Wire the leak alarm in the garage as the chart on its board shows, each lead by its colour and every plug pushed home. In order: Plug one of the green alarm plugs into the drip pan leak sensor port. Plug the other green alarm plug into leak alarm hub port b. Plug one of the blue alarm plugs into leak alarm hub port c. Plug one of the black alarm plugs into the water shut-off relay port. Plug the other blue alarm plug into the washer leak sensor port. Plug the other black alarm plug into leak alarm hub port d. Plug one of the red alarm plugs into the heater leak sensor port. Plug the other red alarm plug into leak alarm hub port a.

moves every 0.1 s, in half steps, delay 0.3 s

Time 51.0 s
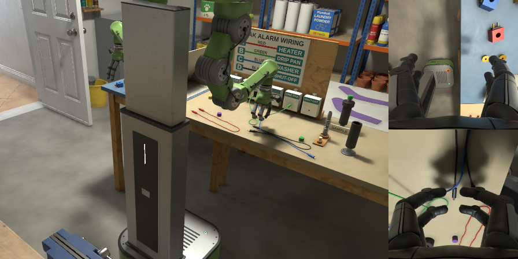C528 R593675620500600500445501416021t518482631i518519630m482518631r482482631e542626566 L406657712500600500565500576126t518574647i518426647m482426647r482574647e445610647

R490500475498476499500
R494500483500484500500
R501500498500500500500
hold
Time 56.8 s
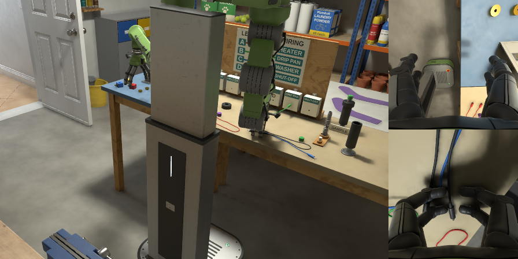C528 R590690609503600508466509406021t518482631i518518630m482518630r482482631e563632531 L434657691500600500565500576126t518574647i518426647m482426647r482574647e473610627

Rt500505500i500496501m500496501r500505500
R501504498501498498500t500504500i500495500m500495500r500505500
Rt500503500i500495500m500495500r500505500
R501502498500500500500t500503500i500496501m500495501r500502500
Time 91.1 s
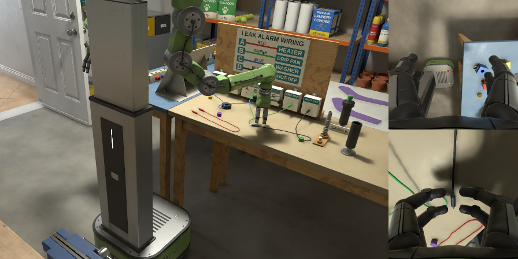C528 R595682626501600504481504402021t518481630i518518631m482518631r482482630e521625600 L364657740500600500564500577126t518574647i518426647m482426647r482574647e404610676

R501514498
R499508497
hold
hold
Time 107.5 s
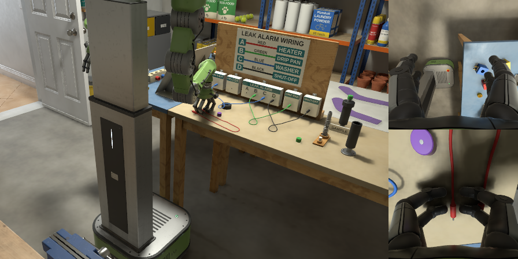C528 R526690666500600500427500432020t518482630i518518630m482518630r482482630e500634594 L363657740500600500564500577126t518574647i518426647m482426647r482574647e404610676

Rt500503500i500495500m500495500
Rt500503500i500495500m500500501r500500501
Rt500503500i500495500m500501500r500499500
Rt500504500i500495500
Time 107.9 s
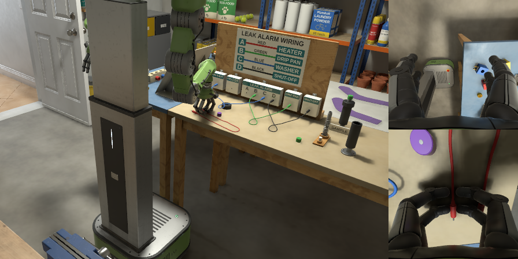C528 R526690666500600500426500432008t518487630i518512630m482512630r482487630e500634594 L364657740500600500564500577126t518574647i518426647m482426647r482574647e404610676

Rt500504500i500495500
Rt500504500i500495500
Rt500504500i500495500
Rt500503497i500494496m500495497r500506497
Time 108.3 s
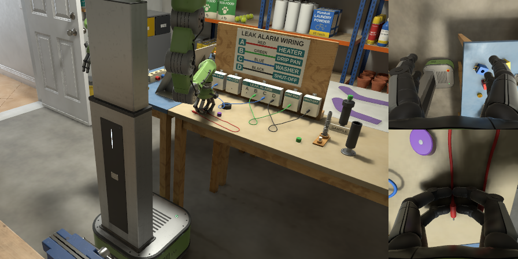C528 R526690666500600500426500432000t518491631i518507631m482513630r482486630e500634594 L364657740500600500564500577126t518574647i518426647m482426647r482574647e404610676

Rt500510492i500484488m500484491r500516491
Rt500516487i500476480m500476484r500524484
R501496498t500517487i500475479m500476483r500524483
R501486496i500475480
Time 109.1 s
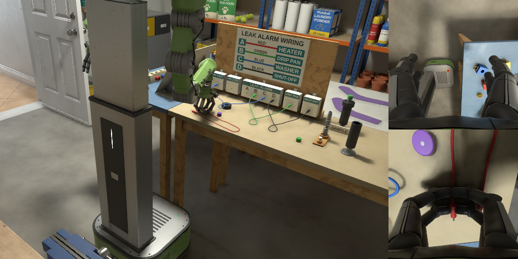C528 R527688666500600500426500432000t518492630i518505630m482510629r482489629e500634594 L364657740500600500564500577126t518574647i518426647m482426647r482574647e404610676

R501498498
hold
hold
hold
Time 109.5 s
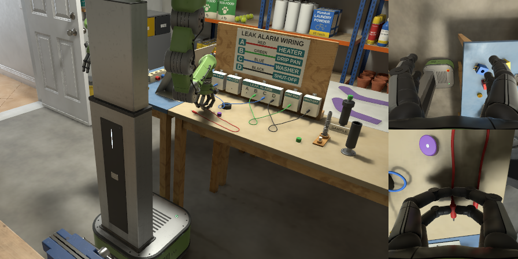C528 R526684666500600500426500432000t518492630i518505630m482510629r482489629e500633594 L364657740500600500564500577126t518574647i518426647m482426647r482574647e404610676

Rt500517487
hold
Ri500474479
hold
R501494498500504500500
R507472498500518500500
R514446503502534501500
R522420509502550501500
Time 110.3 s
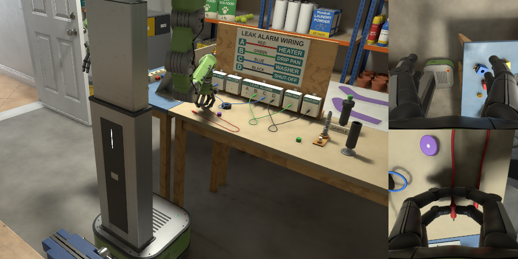C528 R526684666500600500426500433000t518493631i518505630m482510629r482489629e500633594 L364657740500600500564500577126t518574647i518426647m482426647r482574647e404610676

R530406518500558500500
R541414539500556500500
R549430562500548500500
R553456578499534502500
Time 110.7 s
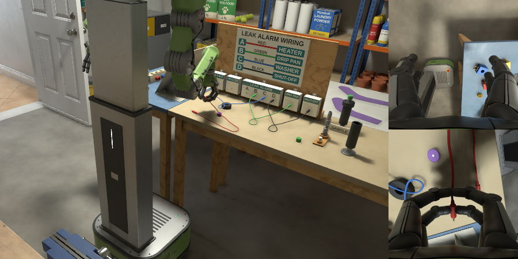C528 R530671667500600501410501457000t518493631i518505630m482510629r482489629e501630597 L364657740500600500564500577126t518574647i518426647m482426647r482574647e404610676

R556480588500524500500
R560494589500532500500
R559500581503544499500
R552502559503556499500
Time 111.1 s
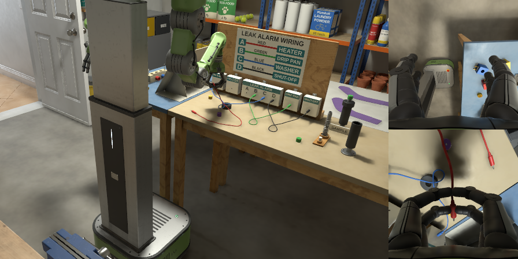C528 R540658682500600500401500487000t518493631i518505630m482510629r482489629e509623613 L364657740500600500564500577126t518574647i518426647m482426647r482574647e404610676

R543508540503566499500
R538524534503568499500
R534542534503562499500
R525556535503542499500
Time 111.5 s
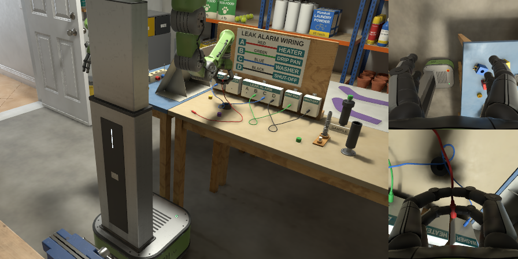C528 R552659698500600500403500523000t518493631i518505630m482510629r482489629e519620631 L364657740500600500564500577126t518574647i518426647m482426647r482574647e404610676

R517562534503522499500
R509554527503510499500
R504542519
R502530511
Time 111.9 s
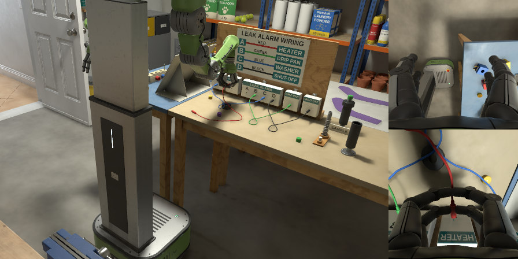C528 R559668706500600499418500557000t518493631i518505630m482510629r482489629e523621638 L364657740500600500564500577126t518574647i518426647m482426647r482574647e404610676

R500518506
R499508502
hold
hold
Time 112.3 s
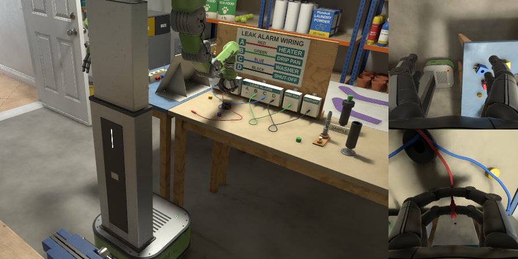C528 R560676710500600500420500560000t518493631i518505630m482510629r482489629e525619642 L364657740500600500564500577126t518574647i518426647m482426647r482574647e404610676

hold
R501498498
R503498503
R506498507500502500500
R506500507
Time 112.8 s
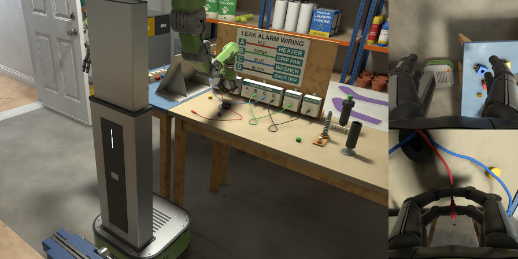C528 R560677711500600500420500560000t518493631i518505630m482510629r482489629e525620642 L364657740500600500564500577126t518574647i518426647m482426647r482574647e404610676

R506498507
R504498506
R506496507
R507496505
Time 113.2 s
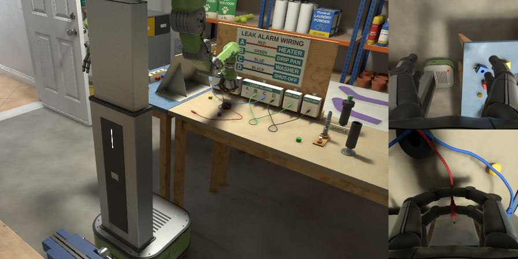C528 R561677713500600500420500560000t518493631i518505630m482510629r482489629e525618643 L364657740500600500564500577126t518574647i518426647m482426647r482574647e404610676

R507496505
R508494507
R509494510
R510494512m500476483
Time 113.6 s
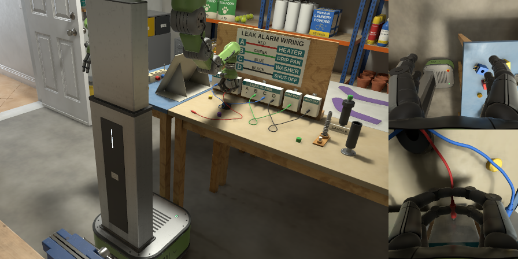C528 R562677714500600500420500560000t518493631i518505630m482510629r482489629e526616645 L364657740500600500564500577126t518574647i518426647m482426647r482574647e404610676

R511496511r500524483
R512494513
R514494514
R514496514
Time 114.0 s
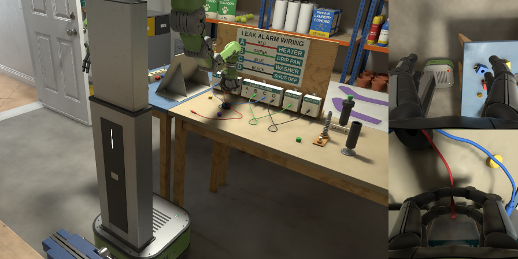C528 R563677716500600500420500560000t518493631i518505630m482509629r482489629e528614647 L363657740500600500564500577126t518574647i518426647m482426647r482574647e404610676

hold
R509496505
R506496502
R503498499
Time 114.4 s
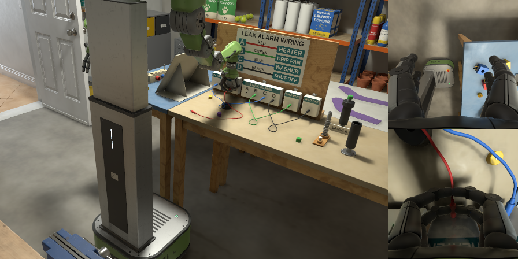C528 R564677717500600500420500561000t518493631i518505630m482509629r482489629e529612649 L363657739500600500564500577126t518574647i518426647m482426647r482574647e404610676

R500498496
R500498494
R500498496
R500498496
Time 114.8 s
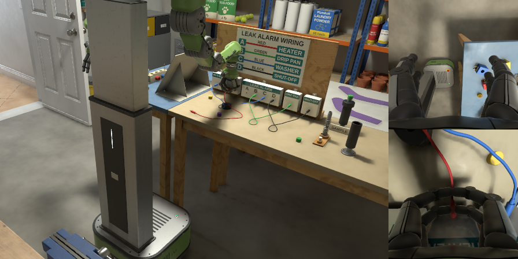C528 R564677716500600500420500560000t518493631i518505630m482509629r482489629e528613648 L364657740500600500564500577126t518574647i518426647m482426647r482574647e404610676

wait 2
Rt500516488i500477481m500478485r500523485
R500498496499502502500t500507493i500489490m500488492r500513492
Rt500495498i500505498m500502499r500499499
R500496496500500500500t500490500i500512500m500508501r500493501
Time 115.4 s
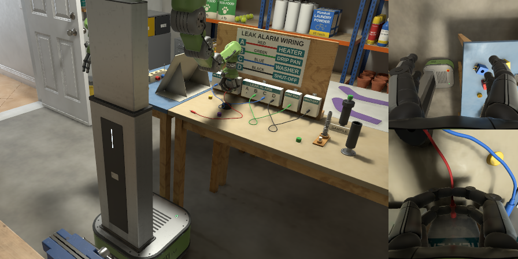C528 R564677716500600500420500560000t518493631i518505630m482510629r482489629e528614647 L364657740500600500564500577126t518574647i518426647m482426647r482574647e404610676

R498488493t500489501i500514501m500509501r500492501
R494478489i500510502m500507502r500493502
R480470473500492500500t500498501i500504501m500503501r500498501
R466468455500480500500
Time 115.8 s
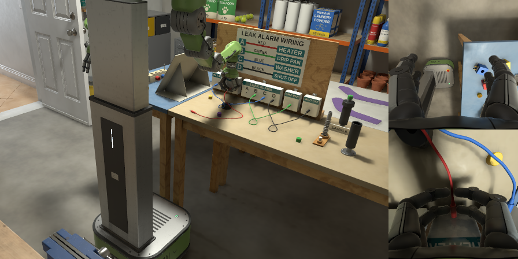C528 R564676716500600500421500561011t518486630i518512630m482514630r482485629e528614647 L364657740500600500564500577126t518574647i518426647m482426647r482574647e404610676

R449472433500464500500t500501500i500499500m500499500
R435474417500450500500
R430484409497438501500
R428494408497432501500
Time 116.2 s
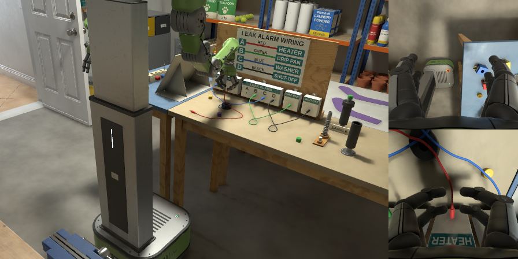C528 R558670709500600500415500552022t518481631i518519631m482519631r482481631e524619642 L364657740500600500564500577126t518574647i518426647m482426647r482574647e404610676

R429502411497428501500
R432506414497426501500
R432506416497426501500
R432508414497428501500
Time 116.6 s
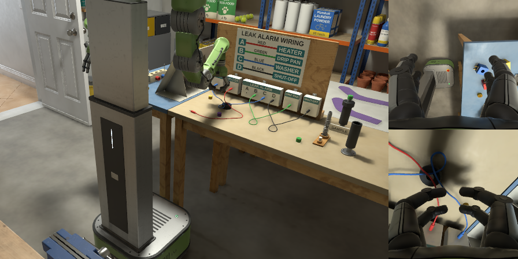C528 R543667690501600501400501509020t518482631i518518631m482518631r482482631e514628625 L363657740500600500564500577126t518574647i518426647m482426647r482574647e404610676

R431514411497428501500
R432524414497432501500
R444534427497450501500e472500416
R457542445497468501500e481500433
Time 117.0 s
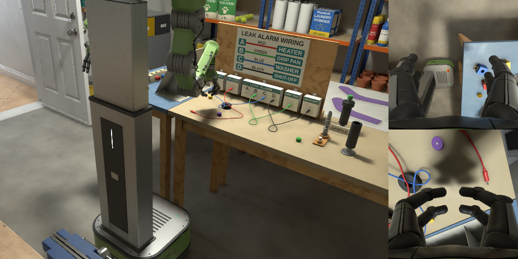C528 R528669672501600501410501456020t518482631i518518631m482518631r482482631e504631605 L364657740500600500564500577126t518574647i518426647m482426647r482574647e404610676

R473540464499484502500
R486532480
R495518492
hold
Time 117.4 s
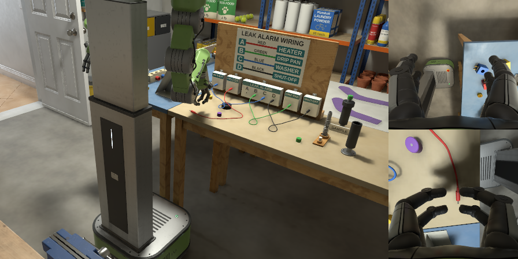C528 R517676658500600500430500429020t518482631i518518631m482518631r482482631e498631587 L363657740500600500564500577126t518574647i518426647m482426647r482574647e404610676

R501500498500500500500
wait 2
R498512499
R498528499500498500500
R498538499
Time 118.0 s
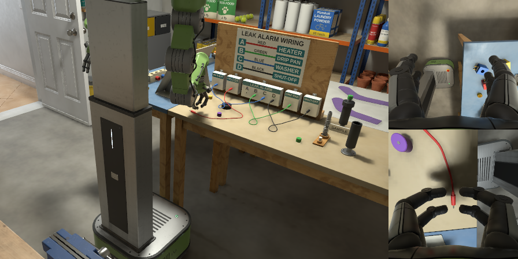C528 R516680657500600500430500429020t518482631i518518631m482518631r482482631e497632584 L364657740500600500564500577126t518574647i518426647m482426647r482574647e404610676

R498538499
R501532498
R501522496
R501512498
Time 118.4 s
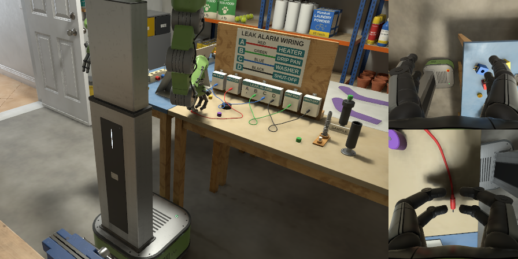C528 R515685657500600499431500428020t518482631i518518631m482518631r482482631e497634584 L364657740500600500564500577126t518574647i518426647m482426647r482574647e404610676

R499508497
hold
hold
Rt500502500i500497500m500497500r500503500
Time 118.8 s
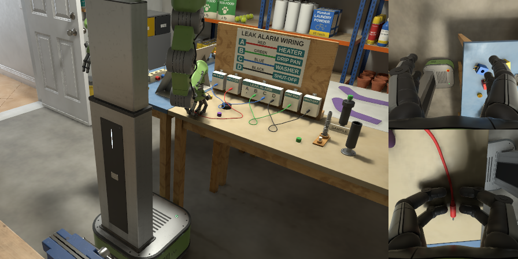C528 R515690657500600499431500428020t518482631i518518631m482518631r482482631e497635583 L364657740500600500564500577126t518574647i518426647m482426647r482574647e404610676

Rt500504500i500495500m500495500r500505500
Rt500504500
Rt500504500i500495500m500495500r500505500
Rt500503500i500495500m500495500r500505500
Rt500503500i500495500m500498500r500502500
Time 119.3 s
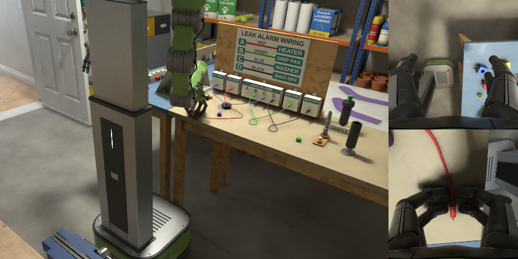C528 R515690657500600500431500428016t518484630i518515630m482516630r482484630e497635583 L364657740500600500564500577126t518574647i518426647m482426647r482574647e404610676

Rt500503500i500495500m500501500r500499500
Rt500504500i500495500
Rt500504500i500495500
Rt500504500i500495500
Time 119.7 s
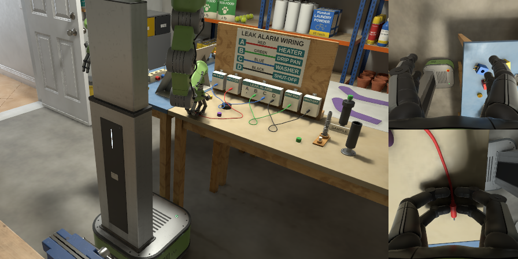C528 R515690657500600500431500428006t518488630i518510630m482512631r482487631e497635583 L363657740500600500564500577126t518574647i518426647m482426647r482574647e404610676

Rt500504500i500495500
Rt500500499i500498499m500499500r500501500
Rt500507495i500489492m500489494r500511494
R501502496t500513490i500480484m500480487r500520487
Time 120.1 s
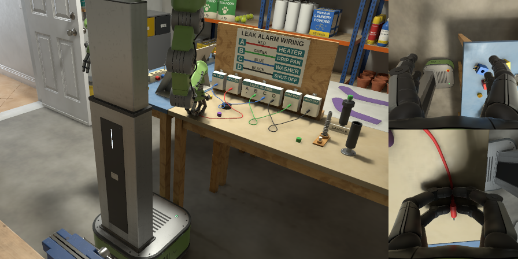C528 R515690657500600500431500428000t518491631i518506631m482513630r482486630e497635583 L363657740500600500564500577126t518574647i518426647m482426647r482574647e404610676

R503496497t500518487i500475479m500476482r500525482
R501486498m500477484
R501470498i500475480r500523484
R501462498
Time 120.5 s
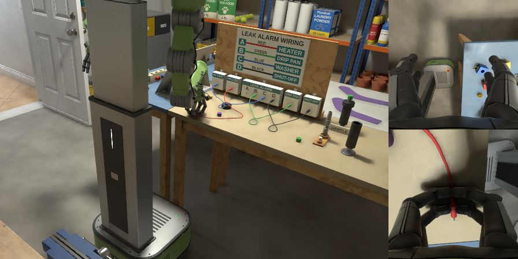C528 R515690657500600500431500428000t518492630i518505630m482510629r482489629e497635583 L364657740500600500564500577126t518574647i518426647m482426647r482574647e404610676

R501474498m500477484r500524484
hold
Rt500517487
Ri500474479m500476483
